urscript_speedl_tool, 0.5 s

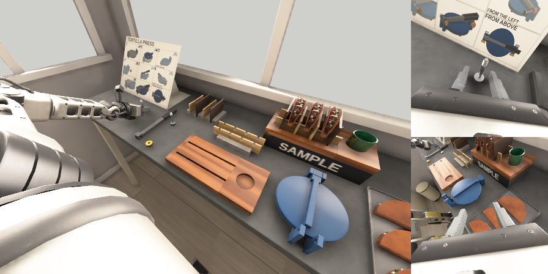R 424 253 34, -36 62 70, 89 0 45, 60. L -311 406 654, 25 47 85, 96 0 -28, 44. Base. Head 38 43. Camera 423, 0 68 74, 100 0 0

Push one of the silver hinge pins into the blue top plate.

speedl(in_tool([0.000, 0.000, 0.000, 0.00, 0.00, 0.00]), a=5) # right
rq_move(116) # right
speedl(in_tool([0.019, 0.000, -0.010, 0.00, 0.00, 0.00]), a=5) # left
rq_move(255) # left
set_base([0.000, 0.000, 0.000])
set_head([0.00, 0.00])
